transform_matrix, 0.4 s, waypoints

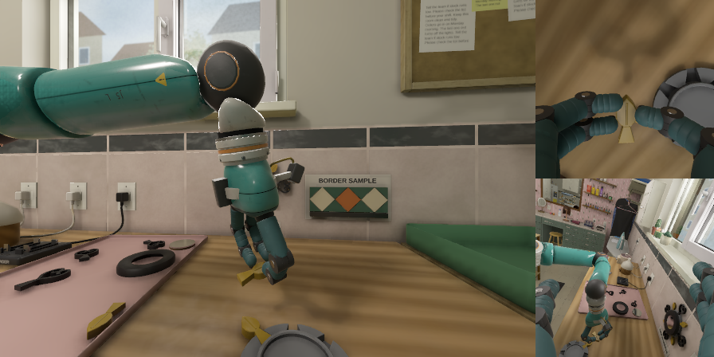R 426 -204 1363, 5 100 -7, 95 -2 32, 126, tips 0 -75 146, 12 74 147, -12 74 147. L 443 44 919, 23 -12 -97, -82 -56 -13, 12, tips 0 18 130, 12 -10 131, -12 -13 131. Base. Head 6 0. Camera 192 10 1039, 99 11 0, 11 -99 0
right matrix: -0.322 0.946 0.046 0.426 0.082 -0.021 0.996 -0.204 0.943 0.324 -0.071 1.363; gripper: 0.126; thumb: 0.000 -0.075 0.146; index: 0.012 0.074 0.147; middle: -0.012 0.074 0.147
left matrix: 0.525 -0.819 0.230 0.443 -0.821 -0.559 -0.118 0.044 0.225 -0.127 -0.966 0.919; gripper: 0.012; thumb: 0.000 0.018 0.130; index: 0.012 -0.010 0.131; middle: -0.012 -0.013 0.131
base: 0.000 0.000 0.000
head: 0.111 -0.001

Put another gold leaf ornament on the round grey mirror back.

right matrix: -0.322 0.946 0.046 0.426 0.081 -0.021 0.996 -0.204 0.943 0.324 -0.070 1.363
left matrix: 0.705 -0.709 0.024 0.419 -0.708 -0.706 -0.036 -0.033 0.043 0.008 -0.999 0.901; gripper: 0.000; thumb: 0.000 0.012 0.128; index: 0.012 -0.006 0.129; middle: -0.012 -0.008 0.128
